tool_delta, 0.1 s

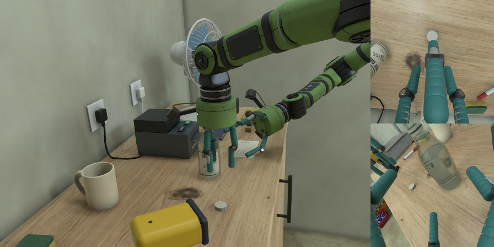R 115 358 840, -85 17 -49, -50 0 87, 102. L 47 331 649, -1 100 0, 30 1 -95, 44. Camera 454, -3 34 94, 100 8 0

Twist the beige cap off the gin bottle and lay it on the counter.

R504500494500500500500 L499500494500500500501
